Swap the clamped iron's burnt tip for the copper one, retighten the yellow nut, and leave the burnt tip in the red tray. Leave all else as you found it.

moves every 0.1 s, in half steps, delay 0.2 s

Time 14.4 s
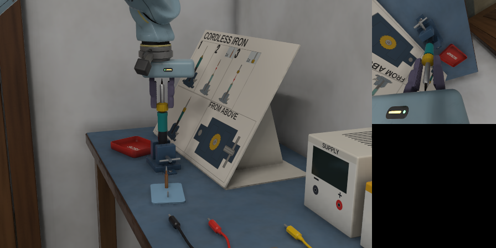C515 R483553499500600500400500490022e453472431

R508498494502392502500
R510498496502394502500
R510498496500396502500
R510498498500398502500
R510498500502396502500
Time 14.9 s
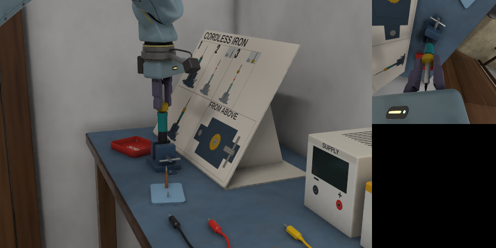C515 R485553497500600500464500407022e462473425

R510498502502396502500
R510498504500402500500
R508498504502412500500
R506498502502442502500
R502498502500476502500
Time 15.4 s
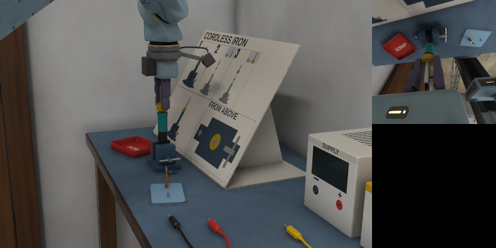C515 R487553497500600500546500411022e467475424

hold
hold
R500498500502502500511
hold
hold
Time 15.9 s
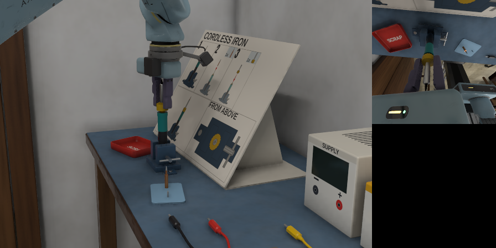C515 R487553497500600500562500421022e469477423

hold
hold
R498502496500524500500
R496502490498558500500
R492500490498584500500
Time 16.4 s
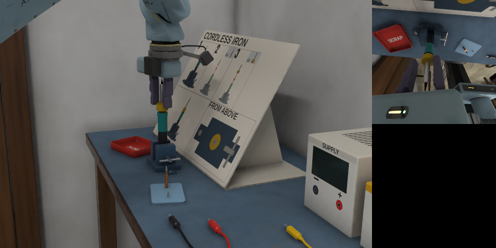C515 R488553497500600501559501420034e469476423

R490500496500596500500
R486500499500600498500
R486500501500604498500
R486500503500602500500
R488502506498606500500
